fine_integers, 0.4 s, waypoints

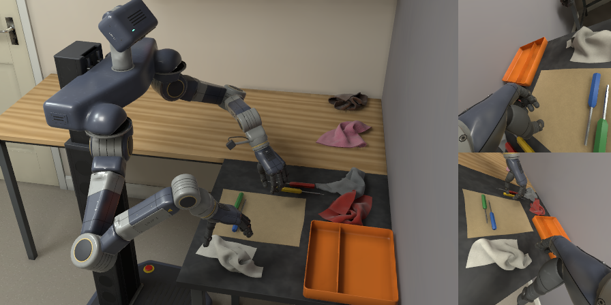R 422 -249 152, 0 0 -100, 71 71 0, 96, tips 15 -12 123, 21 106 124, 4 106 125, -13 107 122, -28 104 102. L 472 93 91, 4 6 -100, -80 60 0, 25, tips 15 -26 125, 21 -67 126, 4 -66 125, -12 -67 122, -28 -69 110. Base. Camera 761 -1295 1129, -25 81 -54, 96 29 -1
42193,-24907,15241,12002,29014,44,9600,1497,-1205,12306,2109,10567,12423,398,10634,12532,-1251,10670,12162,-2812,10437,10222,47222,9262,9054,-13744,27541,488,2528,1523,-2629,12473,2135,-6664,12568,440,-6650,12516,-1241,-6693,12182,-2799,-6915,10961,0,0,0

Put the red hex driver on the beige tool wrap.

42197,-24919,15259,12000,29014,36,9600,1492,-1200,12307,2112,10562,12425,393,10631,12533,-1256,10666,12164,-2815,10434,10224,53145,17871,8552,-7363,29790,268,2584,1536,-2586,12480,2133,-6670,12567,442,-6657,12513,-1240,-6700,12179,-2793,-6925,10960,-3,0,0
